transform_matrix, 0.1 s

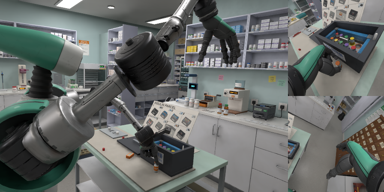R 568 -135 556, 0 0 -100, 100 0 0, 96, tips 15 -12 123, 21 106 124, 4 106 125, -13 107 122, -28 104 102. L 509 140 72, 34 -5 -94, -25 -97 -4, 15, tips 15 -26 124, 15 -68 125, 6 -44 74, -10 -40 66, -21 -39 59. Base. Camera 96 -665 523, 38 91 -15, 93 -38 4
right matrix: -0.002 1.000 -0.005 0.568 1.000 0.002 0.000 -0.135 0.000 -0.005 -1.000 0.556; gripper: 0.096; thumb: 0.015 -0.012 0.123; index: 0.021 0.106 0.124; middle: 0.004 0.106 0.125; ring: -0.013 0.107 0.122; little: -0.028 0.104 0.102
left matrix: 0.906 -0.250 0.342 0.509 -0.248 -0.967 -0.049 0.140 0.343 -0.041 -0.938 0.072; gripper: 0.015; thumb: 0.015 -0.026 0.124; index: 0.015 -0.068 0.125; middle: 0.006 -0.044 0.074; ring: -0.010 -0.040 0.066; little: -0.021 -0.039 0.059
base: 0.000 0.000 0.000

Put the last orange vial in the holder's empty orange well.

right matrix: -0.002 1.000 -0.005 0.568 1.000 0.002 0.001 -0.135 0.001 -0.005 -1.000 0.556
left matrix: 0.906 -0.251 0.342 0.508 -0.249 -0.967 -0.050 0.139 0.344 -0.040 -0.938 0.063; thumb: 0.015 -0.025 0.124; little: -0.022 -0.039 0.059
